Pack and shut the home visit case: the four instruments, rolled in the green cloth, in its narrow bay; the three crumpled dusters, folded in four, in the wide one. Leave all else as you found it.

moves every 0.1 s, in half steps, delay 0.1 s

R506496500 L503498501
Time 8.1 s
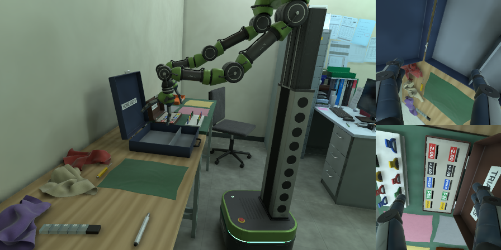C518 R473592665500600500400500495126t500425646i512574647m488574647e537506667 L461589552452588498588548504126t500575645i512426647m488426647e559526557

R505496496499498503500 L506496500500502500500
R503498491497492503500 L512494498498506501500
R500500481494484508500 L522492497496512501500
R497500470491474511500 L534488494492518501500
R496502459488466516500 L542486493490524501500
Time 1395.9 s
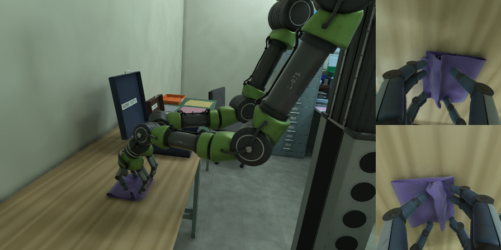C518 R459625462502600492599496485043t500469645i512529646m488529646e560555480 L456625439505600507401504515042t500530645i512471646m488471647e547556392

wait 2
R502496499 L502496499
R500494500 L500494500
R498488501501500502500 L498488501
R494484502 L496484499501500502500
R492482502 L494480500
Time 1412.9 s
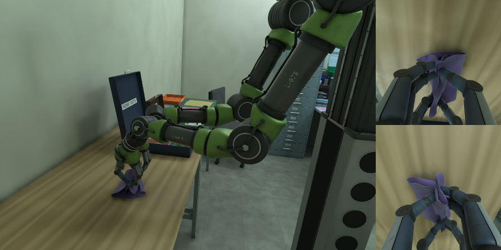C518 R455619462501600492599498485001t500491644i512510645m488509646e557554480 L452620439503600507401502515002t500510642i512488645m488492645e545555393

R506520500 L506520498
R506522500 L506522498
R506522500 L506522498
R506522498 L506524500
R506522498 L506522500
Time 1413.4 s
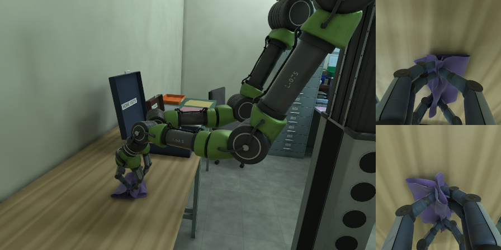C518 R456623462501600492599498485001t500491644i512510645m488509646e557554480 L453624439503600507401502515002t500509642i512488645m488492645e545555393

R506522500 L506520498
R506518500 L504518499
R504514501 L504514499
R504508499 L502510499
R502504499
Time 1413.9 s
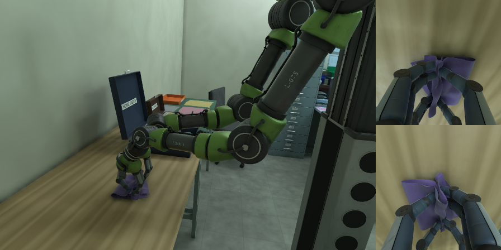C518 R457627462501600492599498485001t500491644i512510645m488509646e557554480 L453628439503600507401502515002t500509642i512488645m488492645e545555393

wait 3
R503500501
R503502501 L504502499
R502504499 L504504501
R502504499 L504506501
R502504499 L503506501
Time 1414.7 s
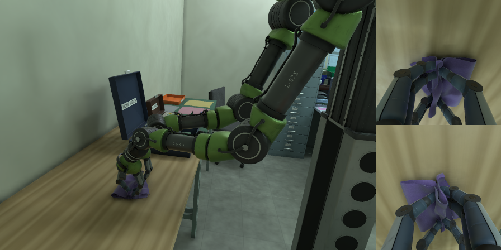C518 R457628462501600492599498485001t500491644i512510645m488509646e557554479 L454629439503600507401502515002t500509642i512488645m488492645e545555393

R502504499 L502506499
L502506499
R502502499
L502504499
R502502499 L502504499499500498500
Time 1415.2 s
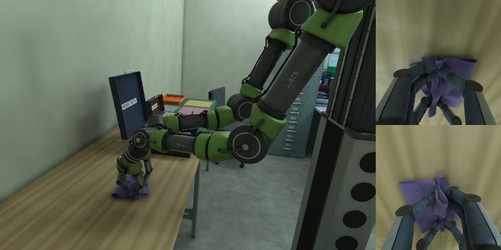C518 R457629462501600492599498485001t500491644i512510645m488509646e557554479 L454629439503600507401502515002t500509642i512488645m488492645e545555393

hold
hold
hold
Lt500495498i500496501m500501499
Lt500513503i500485502m500487501
Li500485502
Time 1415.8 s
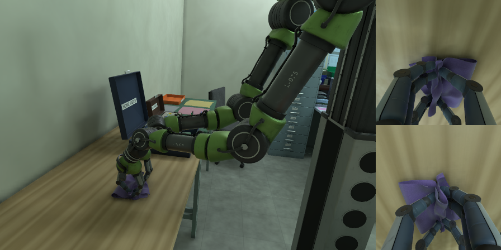C518 R457629461501600492599498485001t500491644i512510645m488509646e557554479 L454629439503600507401502515003t500510642i512487645m488492646e544555394

Li500485501m500487501
Lm500485501
Lm500488500
Lm500491500
L502502499
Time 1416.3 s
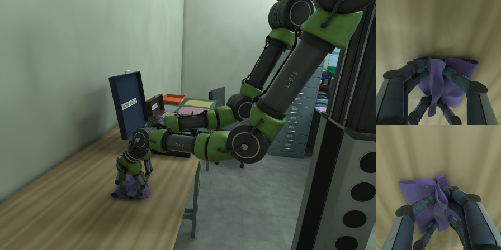C518 R457629461501600492599498485001t500491644i512510645m488509646e557554479 L454629439503600507401502515029t500519644i512471646m488474646e544555394

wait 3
L502500499
R502496499 L502498499
R502494499 L502496499
R502492499 L502496499502500499500
R502492499 L504494499
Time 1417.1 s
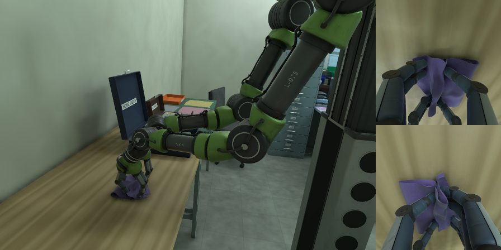C518 R457629461501600492599498485001t500491644i512510645m488509646e557554479 L454629439503600507401502515034t500521645i512470646m488469646e544555394

R502492499
R502494499499502498500 L502494499
hold
hold
R501498502500500500500
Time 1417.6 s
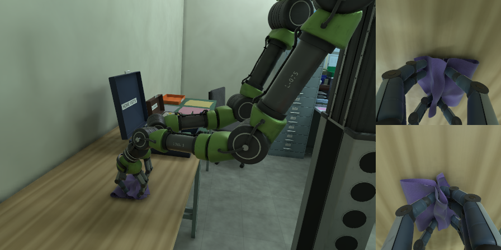C518 R457628461501600492599498484001t500491644i512510645m488509646e557554479 L454629439504600508401502515035t500522645i512470646m488469646e545555393

hold
hold
Lt500499500i500501500m500501500
Rt500522487i500483492m500481490 Lt500495500i500505500m500505500
Rt500508495i500495497m500494496
Rt500493501i500505501m500506500 Lt500495500
